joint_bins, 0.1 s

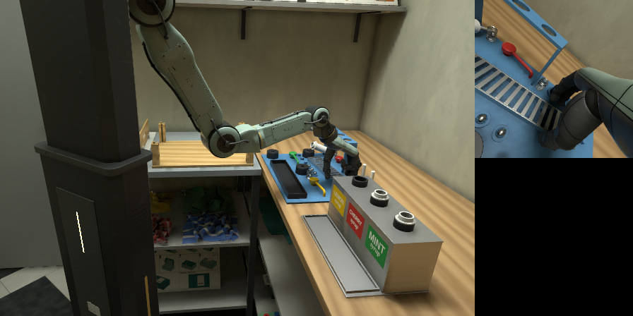R joints 37 22 81 -7 -66 12, 601 -402 39, 1 -2 -100, 67 -75 2, 66, tips 19 14 149, 31 98 150, 8 99 150, -13 48 80. Torso joints 731. Base. Camera -560 -613 533, 81 45 -37, 49 -87 3

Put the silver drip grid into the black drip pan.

128 128 125 128 130 128 145 128 128 128 128 128 128 128 128 128 128 128 128 128 128 128 128
